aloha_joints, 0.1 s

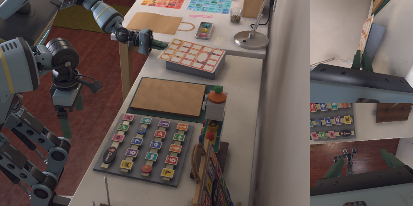R joints 19 120 25 116 122 -88 35, 391 -382 246, 0 0 -100, 0 -100 0, 110. L joints 82 77 -86 110 -66 -30 51, 582 362 60, 95 -30 -7, -6 2 -100, 7. Torso joints 388. Base. Camera 711 -1172 951, -9 78 -62, 99 11 -1
[1.434, 1.342, -1.505, 1.926, -1.152, -0.516, 0.894, 0.07, 0.332, 2.087, 0.428, 2.027, 2.128, -1.543, 0.603, 1.00, 0.388, 0.000, 0.000, 0.000]

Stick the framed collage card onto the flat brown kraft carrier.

[1.434, 1.343, -1.505, 1.927, -1.152, -0.516, 0.894, 0.00, 0.332, 2.086, 0.428, 2.027, 2.128, -1.543, 0.603, 1.00, 0.388, 0.000, 0.000, 0.000]
